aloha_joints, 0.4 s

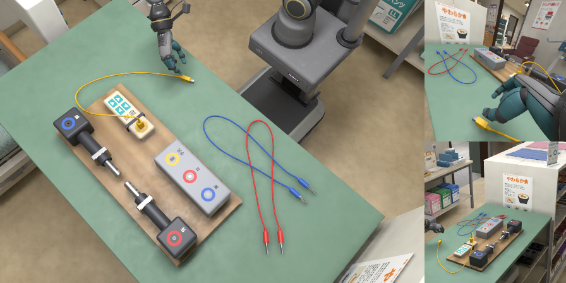R joints -102 -49 -118 87 8 63 -47, 476 -123 89, -21 49 -85, 90 44 3, 15, tips 13 20 104, 13 59 105, 5 37 62. Torso joints 482. Base. Camera 872 382 996, -29 -27 -92, -70 71 1
[-1.773, -0.848, -2.058, 1.526, 0.145, 1.093, -0.821, 0.18, 0.013, 0.020, 0.104, 0.013, 0.059, 0.105, 0.005, 0.037, 0.062, 0.482, 0.000, 0.000, 0.000]

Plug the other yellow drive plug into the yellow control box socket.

[-1.753, -0.931, -2.107, 1.582, 0.136, 1.029, -0.814, 0.19, 0.014, 0.021, 0.104, 0.013, 0.059, 0.105, 0.005, 0.037, 0.062, 0.482, 0.000, 0.000, 0.000]
